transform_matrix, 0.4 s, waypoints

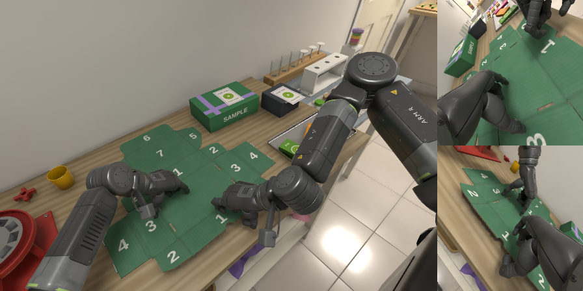R 381 -18 37, 8 4 -100, 92 39 9, 29, tips 16 17 107, 16 78 108, 6 43 74, -10 40 66, -22 39 60. L 542 75 14, 2 -1 -100, -8 100 -1, 67, tips 15 10 123, 15 -101 125, 6 -43 74, -10 -40 66, -21 -39 60. Base. Camera 167 179 585, 57 -43 -70, -63 -77 -4
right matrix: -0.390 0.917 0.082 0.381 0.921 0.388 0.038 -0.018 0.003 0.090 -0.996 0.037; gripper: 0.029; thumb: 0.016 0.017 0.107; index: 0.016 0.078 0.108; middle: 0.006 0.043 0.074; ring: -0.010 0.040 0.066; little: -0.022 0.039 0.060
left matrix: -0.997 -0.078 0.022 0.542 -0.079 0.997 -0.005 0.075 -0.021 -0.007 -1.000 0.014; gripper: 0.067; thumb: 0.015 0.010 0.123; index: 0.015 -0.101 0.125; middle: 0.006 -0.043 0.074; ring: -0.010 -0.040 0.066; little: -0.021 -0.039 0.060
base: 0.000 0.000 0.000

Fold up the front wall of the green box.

right matrix: -0.421 0.901 0.108 0.379 0.907 0.417 0.055 -0.024 0.004 0.121 -0.993 0.032; thumb: 0.016 0.016 0.106; middle: 0.007 0.043 0.074; little: -0.021 0.039 0.060
left matrix: -0.998 -0.066 -0.004 0.535 -0.066 0.997 0.038 0.077 0.001 0.038 -0.999 -0.008; gripper: 0.052; thumb: 0.020 0.005 0.124; index: 0.022 -0.088 0.128
